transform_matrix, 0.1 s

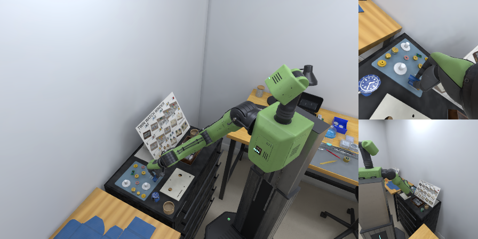R 420 -416 945, -8 1 -100, 43 -90 -4, 2, tips 15 34 124, 16 57 125, 6 44 63, -10 42 56. Base. Camera 862 370 2147, -46 -60 -66, -80 60 2
matrix: 0.901 0.426 -0.076 0.420 0.429 -0.903 0.013 -0.416 -0.063 -0.045 -0.997 0.945; gripper: 0.002; thumb: 0.015 0.034 0.124; index: 0.016 0.057 0.125; middle: 0.006 0.044 0.063; ring: -0.010 0.042 0.056
base: 0.000 0.000 0.000

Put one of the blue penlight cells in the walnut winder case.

matrix: 0.840 0.526 -0.131 0.425 0.534 -0.845 0.032 -0.380 -0.094 -0.097 -0.991 0.960; gripper: 0.000; thumb: 0.016 0.045 0.121; index: 0.018 0.046 0.121; ring: -0.010 0.042 0.057
base: 0.000 0.000 -0.001
